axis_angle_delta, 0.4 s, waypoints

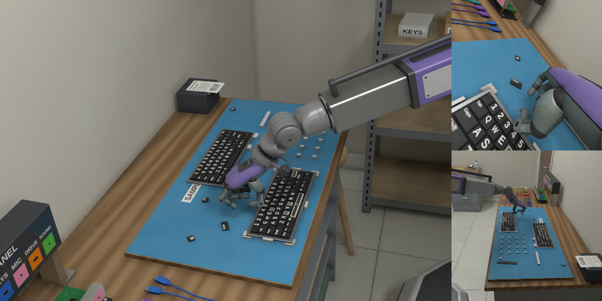R 769 136 42, -1 2 -100, 100 3 -1, 12, tips 17 26 104, 17 69 106, 6 36 86, -9 32 78, -18 32 70. Base. Camera 735 1167 872, 5 -84 -54, -100 -1 -8

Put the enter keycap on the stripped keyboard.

position: 4.6 2.5 -0.8; rotation: -0.14 -0.08 0.99 9.1; gripper: 1.1; thumb: 0.0 0.0 0.0; index: 0.0 0.0 0.0; middle: 0.0 0.0 -0.1; ring: 0.0 0.0 -0.1; little: 0.0 0.0 0.1
base: 0.0 0.0 0.0
